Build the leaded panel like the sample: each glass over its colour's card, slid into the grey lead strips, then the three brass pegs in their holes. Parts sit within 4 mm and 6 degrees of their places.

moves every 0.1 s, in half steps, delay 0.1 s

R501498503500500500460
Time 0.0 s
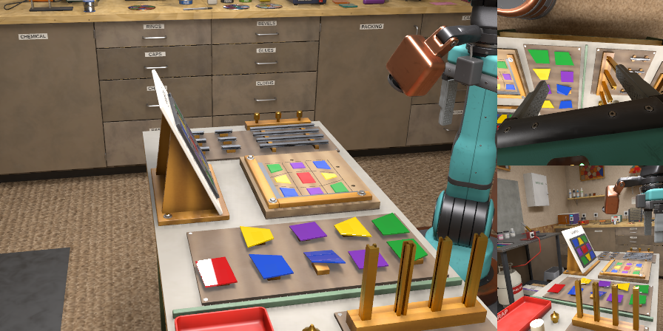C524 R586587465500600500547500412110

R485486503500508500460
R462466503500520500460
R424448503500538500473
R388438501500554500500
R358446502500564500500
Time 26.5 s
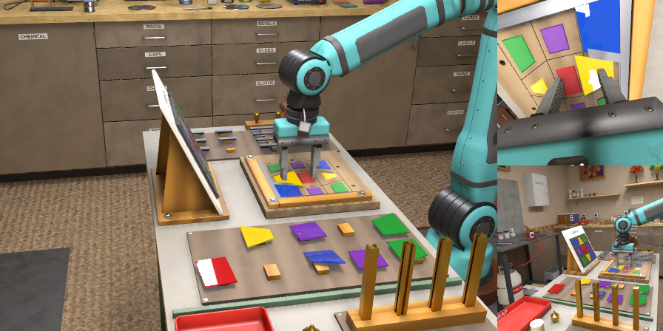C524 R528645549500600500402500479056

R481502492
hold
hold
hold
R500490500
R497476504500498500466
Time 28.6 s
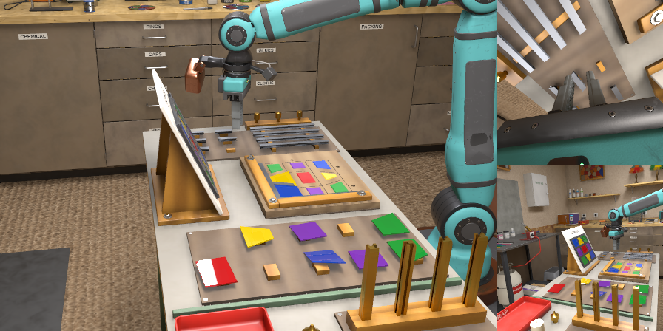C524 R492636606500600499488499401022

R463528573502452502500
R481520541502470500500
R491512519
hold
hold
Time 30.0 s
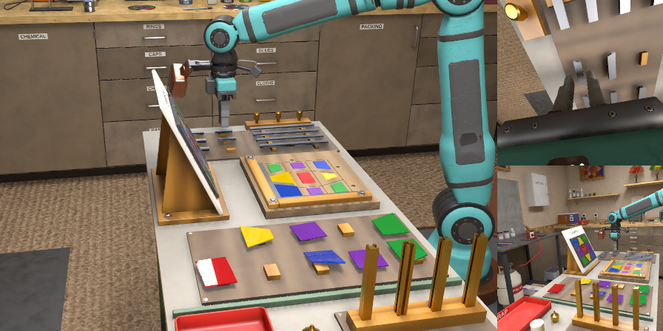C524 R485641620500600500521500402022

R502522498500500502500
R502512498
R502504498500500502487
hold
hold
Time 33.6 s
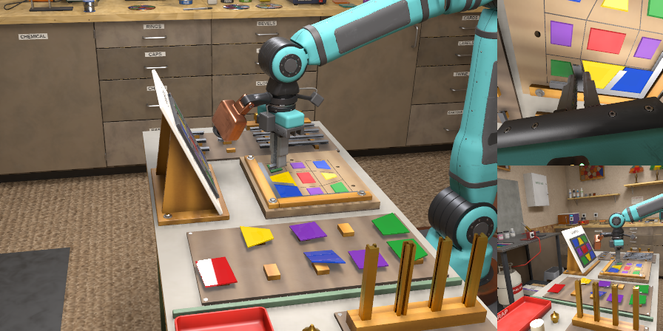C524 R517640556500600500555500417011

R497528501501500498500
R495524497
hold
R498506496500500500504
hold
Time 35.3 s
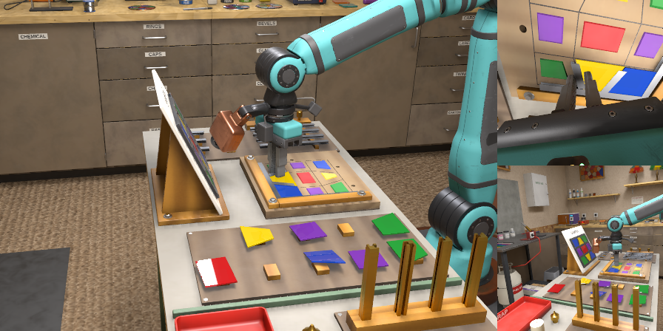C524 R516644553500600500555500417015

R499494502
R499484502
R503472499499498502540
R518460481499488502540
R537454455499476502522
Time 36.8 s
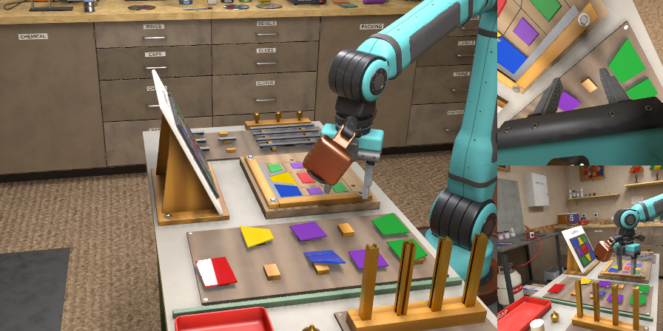C524 R550635507499600501597501476062

R604514364498438498500
R597520375498442498500
R578526398498452498500
R558532425498462498500
R536524458498476498500
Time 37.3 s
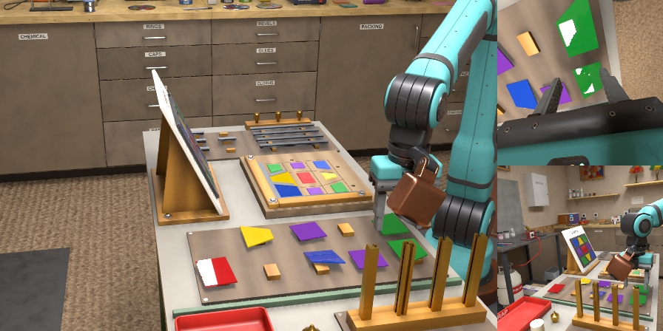C524 R568639483499600501599501515062

R518514481
hold
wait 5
R499496504
hold
hold
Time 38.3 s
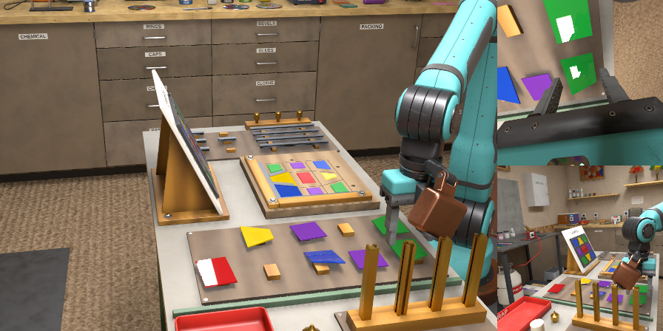C524 R572641479500600500597500522062

R501512504
R502526502
R502532502
R502526502
hold
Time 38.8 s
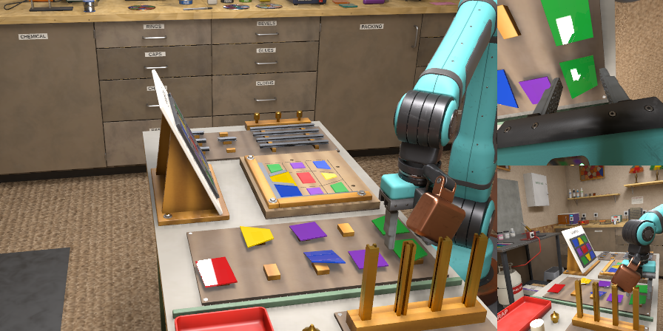C524 R571644479500600500597500522062

R502504502500502500485
hold
hold
hold
R500496502
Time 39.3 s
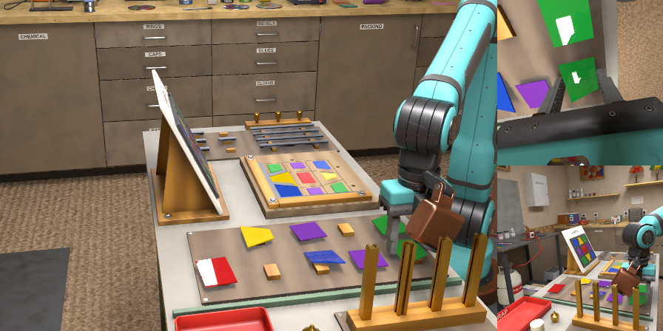C524 R572646479500600500598500522052

R500486502
R499474506
R488460526
R473454549
R450454585
R431458616
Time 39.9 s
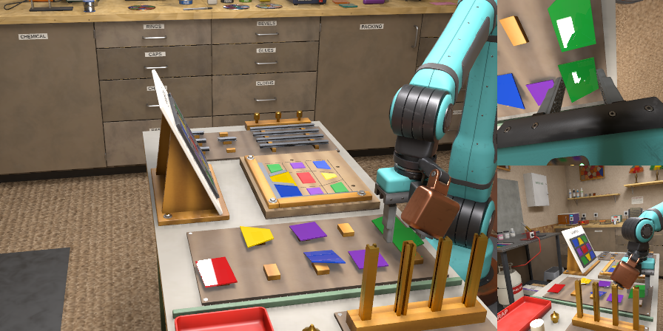C524 R569641483500600500598500522052

R418466638
R415474647
R412482651
R412486651
R410488650502500502500
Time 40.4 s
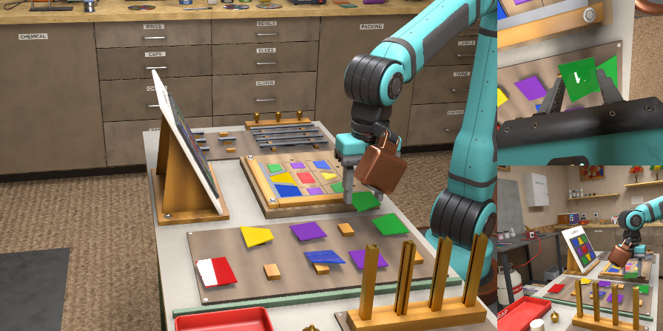C524 R555636506501600499598499521052

R410492650
R410496652502502502500
R412500653
R412504653
R411508651
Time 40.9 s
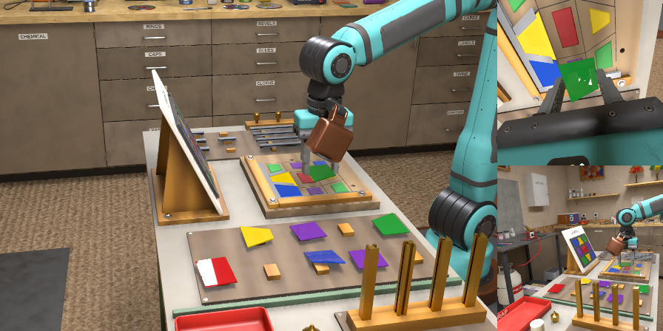C524 R536635537500600499598500521052

R415512644
R422518633
R437526608
R455530579
R474524546
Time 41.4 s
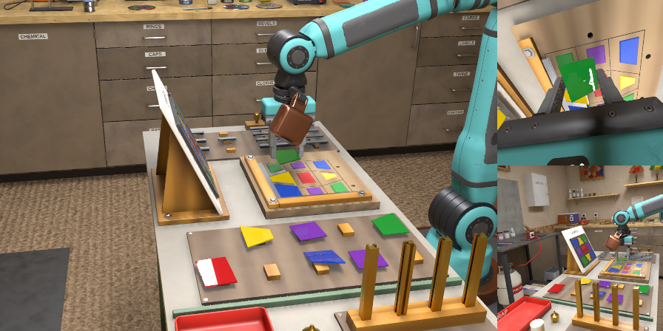C524 R521638563500600499598500521052

R489514522
R496504507
hold
hold
hold
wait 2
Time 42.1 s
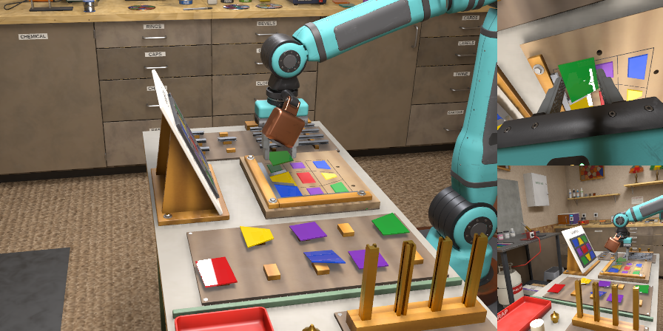C524 R518641567500600500598500521052

R502498498
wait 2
R502512498
R502524500
R502528500
R502524500
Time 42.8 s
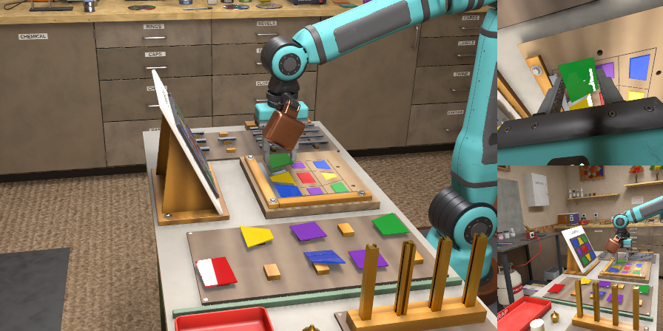C524 R519643567500600500598500521052

hold
R502506500500500500510
R502500500500500500504
hold
hold
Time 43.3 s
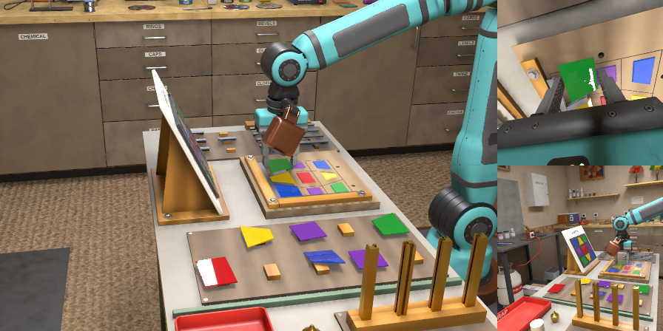C524 R519645567500600500598500521056

R502498500
R502492500
R506486501
R528484502
R550490504
R552500505
R535508501
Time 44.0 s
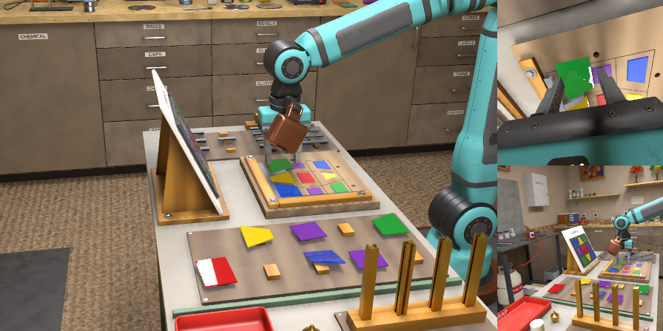C524 R521644567500600500598500521056

R504510489
R485506476
R478502469
R478502469
R484502478
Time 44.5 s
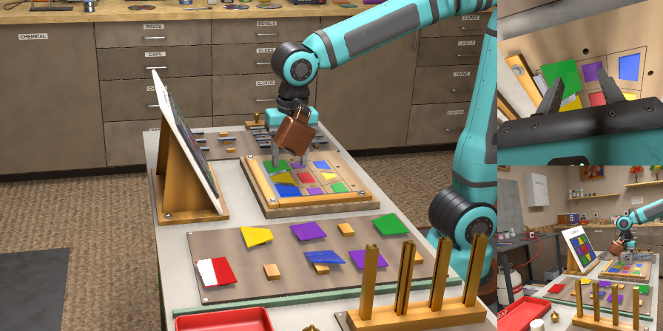C524 R524645565499600500598501521056

hold
hold
hold
hold
R500488498
R502476500500502500466
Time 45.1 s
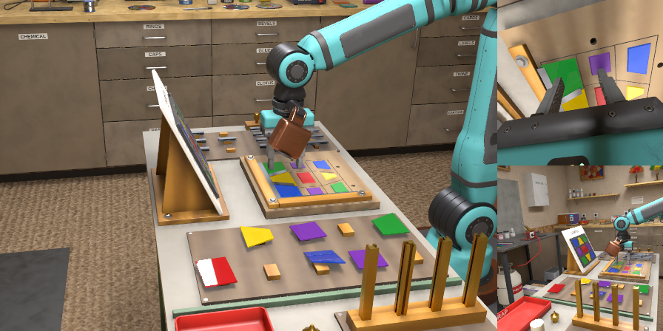C524 R521645562500600500598500520056

R503464507500516500500
R508458520500532500500
R515458540500552500500
R522464556500568500500
R525470570500578500500
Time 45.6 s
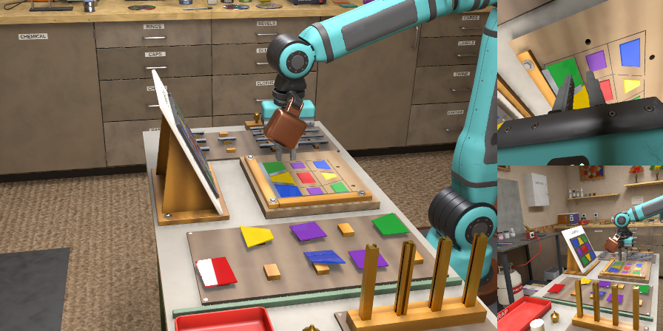C524 R522639564500600500600500508022

R529478577500584500500
R529484581500584500500
R530490581500586500500
R530494580500584500500
R530498581500584500500
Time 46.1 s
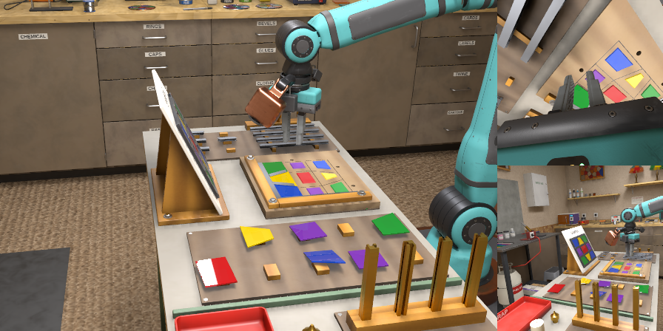C524 R527635579500600500589500454022

R529502582502584499500
R529508580503584500500
R528514575503580500500
R525522568502574501500
R519526550502562501500
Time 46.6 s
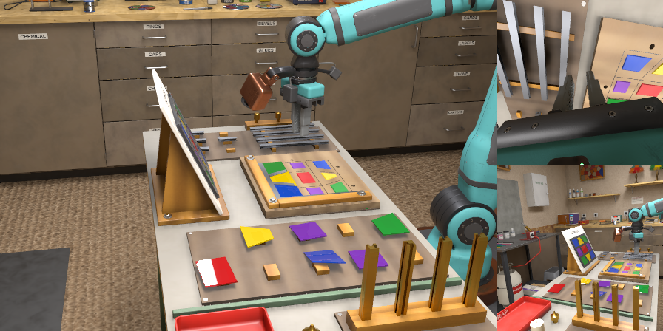C524 R532636594500600500550500413022

R513526534502548501500
R509518518502530501500
hold
hold
hold
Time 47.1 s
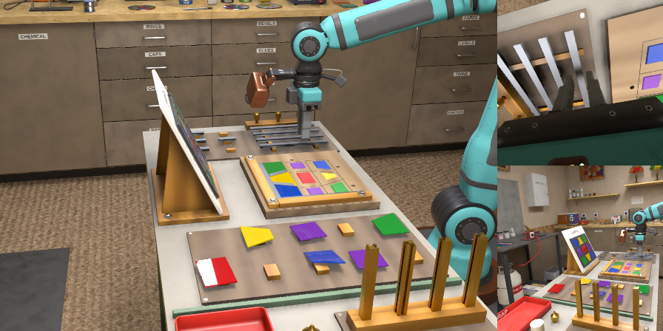C524 R535641601500600500521500402022

hold
R480512496
R462524494
R460530494
R475526495
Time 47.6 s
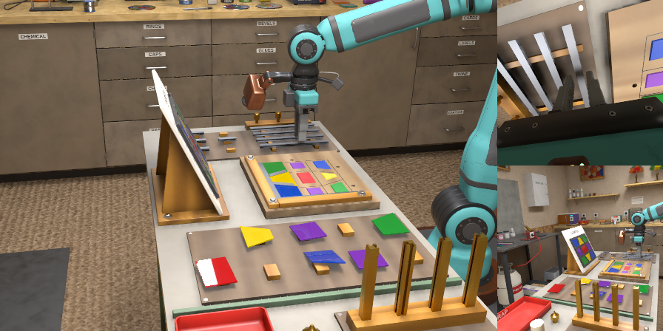C524 R532643601500600500520500402022

hold
R500504500500500500487
R502500500
hold
hold
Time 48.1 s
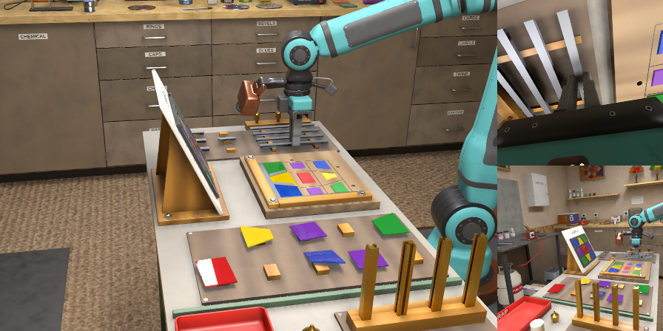C524 R529645600500600500520500402012

R502496500
R502488500500500500497
R502476498500504500497
R502464488500516500497
R501456474500532500497
R499456449500552500497
R496460427500568500497
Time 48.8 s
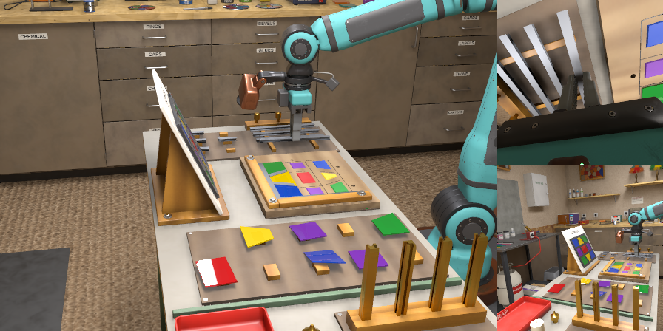C524 R529641598500600500511500401012

R496468410500578500497
R496474402500584500497
R495480400498584500497
R497486398498584500497
R497492396498584501497
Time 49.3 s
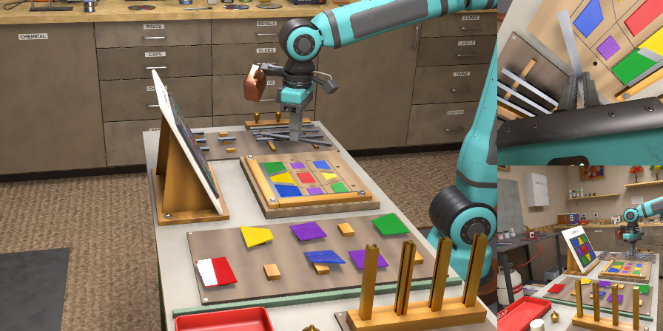C524 R528635581500600500459501409012

R496496396500584500497
R495500395500586500497
R496504399500584500497
R497512404500582500497
R498518412497574500497
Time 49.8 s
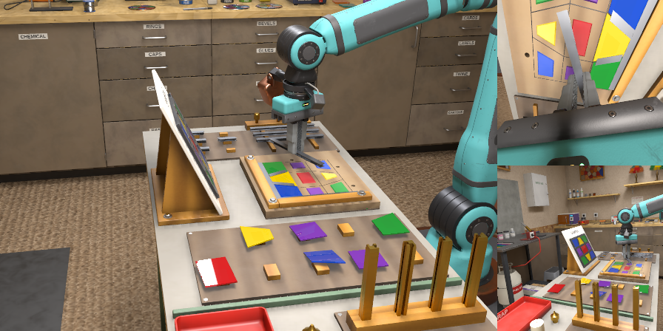C524 R527635561500600501417500445012

R498524432497562501497
R499526453497548501497
R500520475500530500504
hold
hold
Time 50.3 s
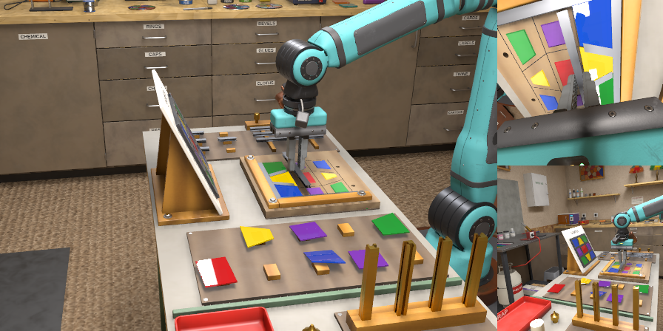C524 R527640550500600500402500478011

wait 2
R502510502
R502520502498500500500
R502526498
R503522495
hold
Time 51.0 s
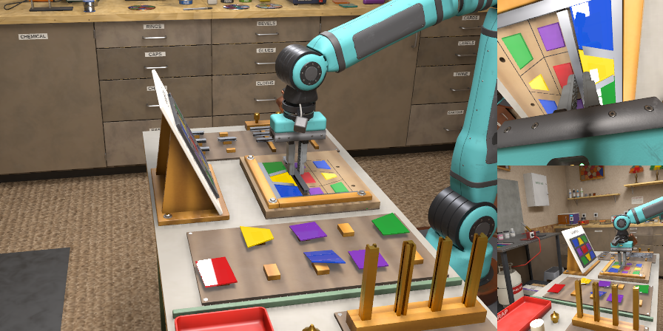C524 R527643549500600500402500479011

R503506497500500500510
R502500498500500500504
R500500498
R495498497
R489498496
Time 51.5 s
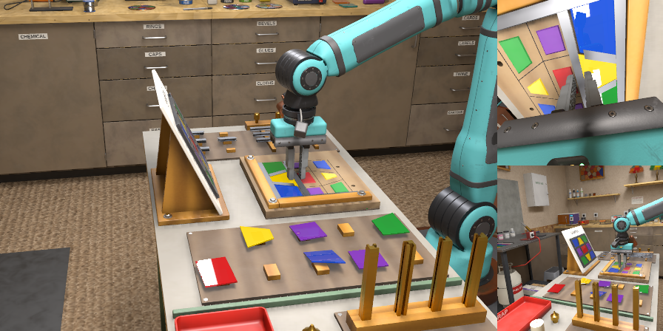C524 R527644549500600500402500479015

R485500495
R485500495
hold
hold
hold
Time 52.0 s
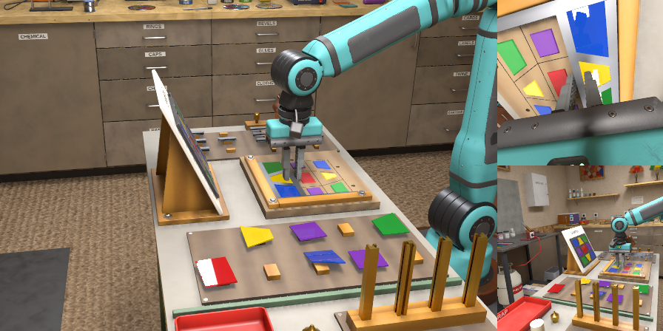C524 R524644548501600500402501480016

R500498500500500502503
R504496501
R504484501
R507472497500500500540
R506458481500498500540
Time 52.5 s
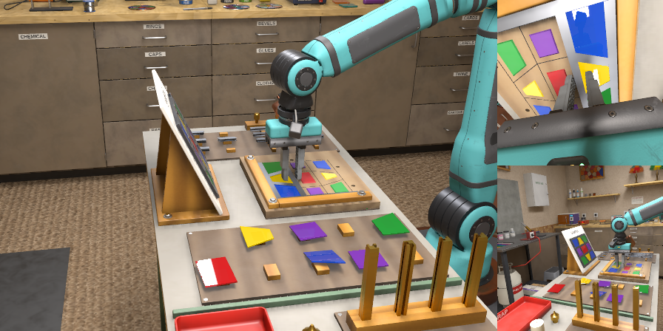C524 R524644548500600500402500479019

R506452454500496500522
R507454418500494500500
R511464384500492500500
R513474361500492500500
R512486351500490500500
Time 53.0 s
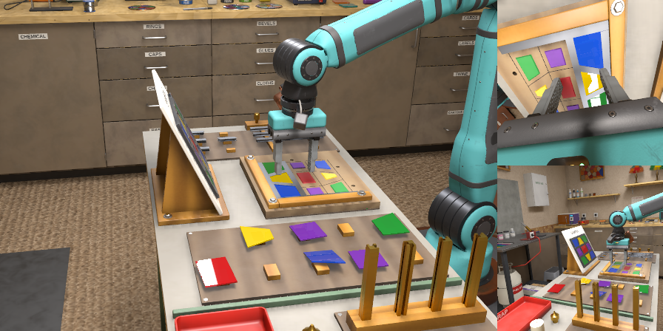C524 R525636538500600500403500477062

R513494347498490500500
R513502346498490500500
R513512354498490499500
R513522367498490499500
R511530395
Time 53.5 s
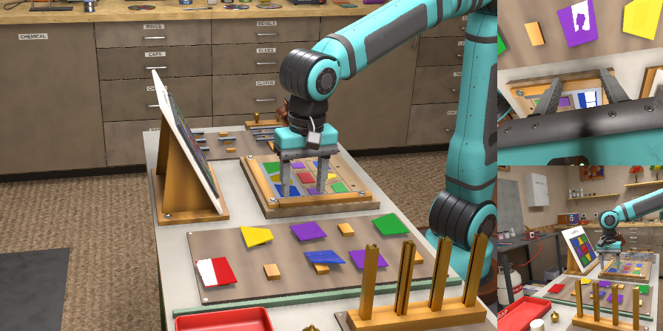C524 R527635509500600501404500471062

R509534425498494499500
R505524460
R502514482
hold
hold
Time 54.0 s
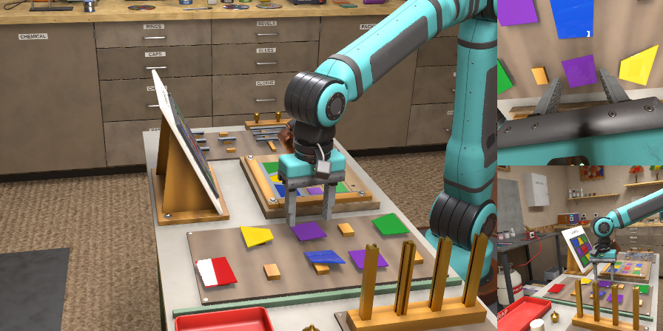C524 R529641494500600501406501467062

hold
hold
hold
hold
R501498504
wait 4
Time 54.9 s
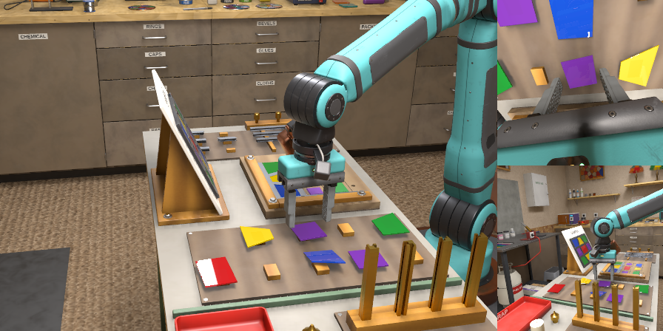C524 R529641494501600500406501467062

R501512503
R501524503
R501530503
R501524503
R501514503
R501506503499500502485
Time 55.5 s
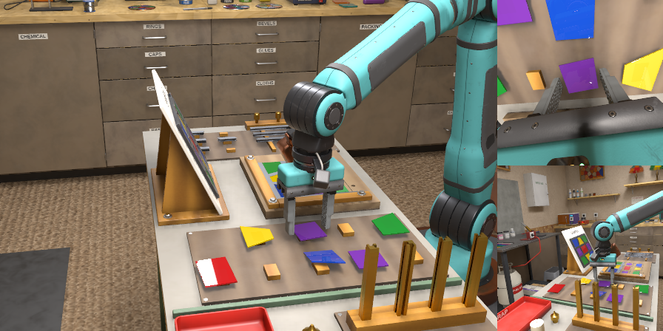C524 R529645494501600500406501467062

hold
hold
hold
R500496500
R502486501
R501474504
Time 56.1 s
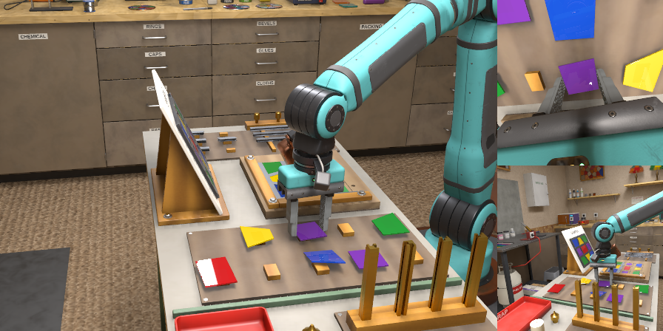C524 R529646494500600500406500467052

R505456521500502500500
R510444544500504500500
R522442582500508500500
R530448616500510500500
R537464643500512500500
